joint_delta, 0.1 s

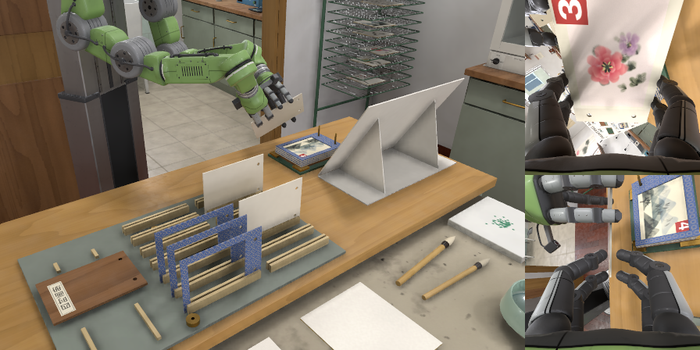R joints 0 -15 74 40 86 -122 89, 494 -26 155, -5 68 -73, 76 -45 -47, 12, tips 18 -14 146, 18 13 146, -18 13 146, -18 -15 146. L joints -1 -24 25 103 48 -64 -50, 540 83 133, 72 -43 -54, -13 68 -72, 119, tips 19 68 147, 18 -67 147, -18 -67 148, -18 67 147. Torso joints 815. Base. Camera 979 -1184 651, -33 81 -49, 92 39 2

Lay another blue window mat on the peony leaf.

R553508527479506429497502t500499500i500501500m500501500r500500501 L457536544457414402676485t500482503i500529504m500529504r500472504 B500500500
